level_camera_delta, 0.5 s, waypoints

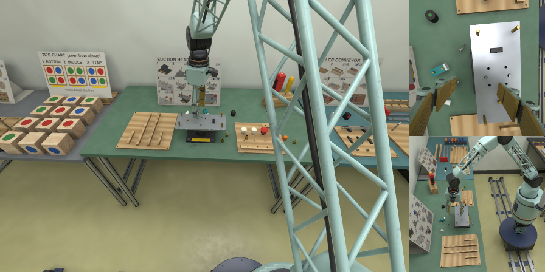R -28 545 729, -1 100 0, -27 -1 -96, 98. Camera 674, 0 72 69, 100 0 0

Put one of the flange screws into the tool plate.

R488530560501526501427
